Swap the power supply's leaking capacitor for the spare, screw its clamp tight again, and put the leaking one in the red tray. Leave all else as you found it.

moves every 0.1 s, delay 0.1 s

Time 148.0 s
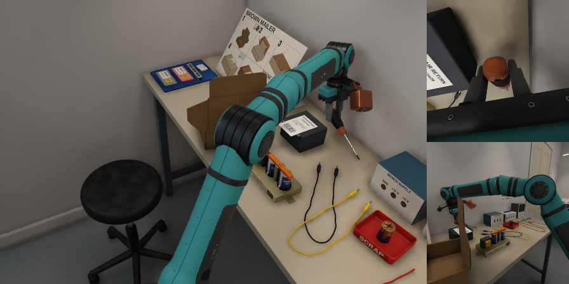C541 R609710525508598485589500546032

R494522508509500504500
R495521506508500504500
R497517504506500503500
R498514503505500503500
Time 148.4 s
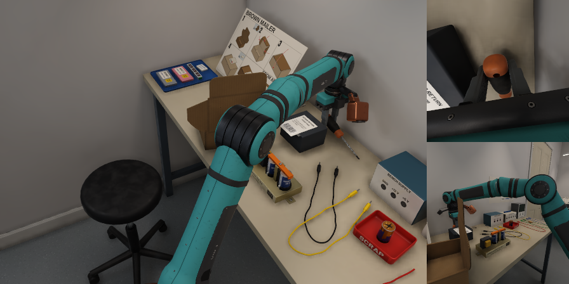C541 R607718528504600494589500546032

R498512502504500502500
R498511501504500502500
R498511501504500501500
R498509501504500502500
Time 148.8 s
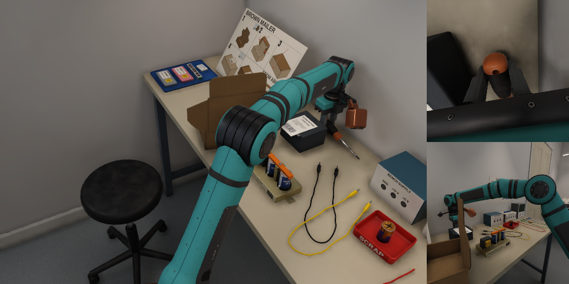C541 R607723529501600498589500546032

R499506500503500501500
R499502500502500501513
hold
hold
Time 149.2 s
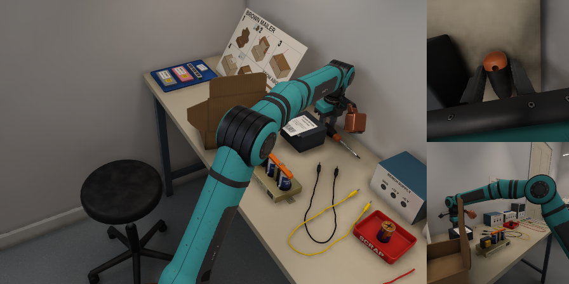C541 R606725529500600499589500546045

hold
hold
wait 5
R499492499
R499486499
